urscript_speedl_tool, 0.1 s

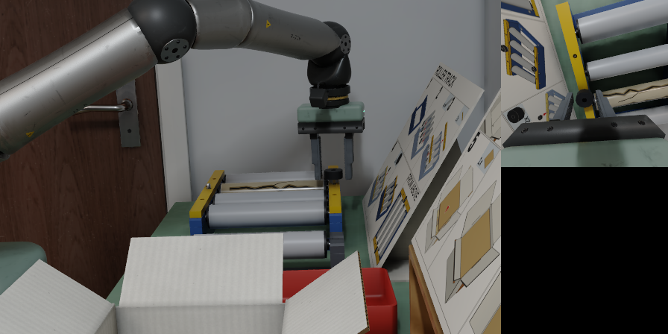R 128 308 1332, 0 100 0, -97 0 23, 42. Camera 400, -1 21 98, 100 6 0

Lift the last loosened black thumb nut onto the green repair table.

speedl(in_tool([0.007, -0.004, 0.008, -0.06, 0.05, 2.25]), a=5)
rq_move(157)
